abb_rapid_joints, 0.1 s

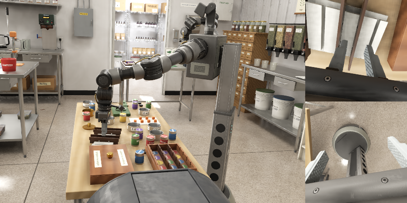R joints 161 57 -140 144 -73 31 -166, 318 -380 383, 0 0 -100, -48 -88 0, 110. L joints 46 72 -55 53 -77 -5 90, 382 721 74, 0 0 -100, -40 92 0, 32. Torso joints 815. Base. Camera -357 1881 625, 37 -89 -26, -92 -40 6
T_ROB_R: MoveAbsJ [160.9,57.4,-140.0,143.8,-72.6,30.9,-166.0], vmax, fine, tool0;
T_ROB_R: g_MoveTo 110.0;
T_ROB_L: MoveAbsJ [46.2,72.1,-55.2,52.9,-76.6,-5.3,89.9], vmax, fine, tool0;
T_ROB_L: g_MoveTo 31.9;
Set_torso [815.4];
Set_base [0.0,0.0,0.0];

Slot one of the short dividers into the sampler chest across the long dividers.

T_ROB_R: MoveAbsJ [161.0,57.4,-140.0,143.9,-72.6,30.9,-166.0], vmax, fine, tool0;
T_ROB_L: MoveAbsJ [46.0,72.2,-55.2,53.2,-76.4,-5.2,90.0], vmax, fine, tool0;
